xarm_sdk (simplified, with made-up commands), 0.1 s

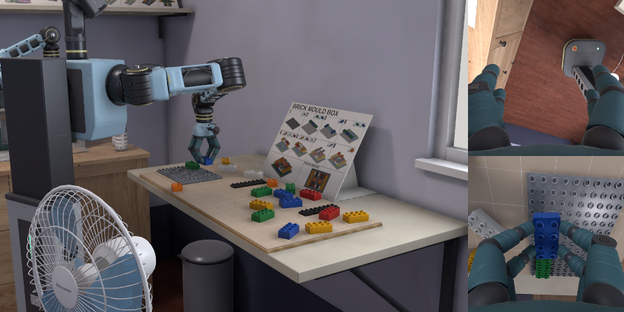R 473 -160 77, -1 0 -100, -94 35 1, 25, tips 19 -20 129, 19 21 131, -19 21 131, -19 -20 131. L 286 421 298, 0 0 -100, 0 -100 0, 112, tips 19 66 131, 19 -66 131, -19 -66 131, -19 66 131. Base. Camera -1062 -1314 510, 81 54 -22, 55 -83 -1
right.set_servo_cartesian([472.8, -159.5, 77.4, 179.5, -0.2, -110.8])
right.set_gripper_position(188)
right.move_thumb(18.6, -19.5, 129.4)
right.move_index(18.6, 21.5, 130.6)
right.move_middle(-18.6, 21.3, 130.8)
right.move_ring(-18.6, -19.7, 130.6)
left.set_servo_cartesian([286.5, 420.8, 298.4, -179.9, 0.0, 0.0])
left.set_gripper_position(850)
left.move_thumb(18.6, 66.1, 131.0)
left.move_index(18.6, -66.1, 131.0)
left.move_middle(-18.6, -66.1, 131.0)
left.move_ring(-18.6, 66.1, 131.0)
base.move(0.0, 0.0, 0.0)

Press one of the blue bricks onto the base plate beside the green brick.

right.set_servo_cartesian([486.6, -128.3, 68.9, 180.0, 0.6, -114.8])
right.set_gripper_position(74)
right.move_thumb(18.5, 2.4, 119.7)
right.move_index(18.6, -15.9, 109.8)
right.move_middle(-18.6, -16.1, 109.1)
right.move_ring(-18.6, 17.1, 109.3)
left.set_servo_cartesian([286.3, 420.9, 298.4, -180.0, 0.0, 0.0])
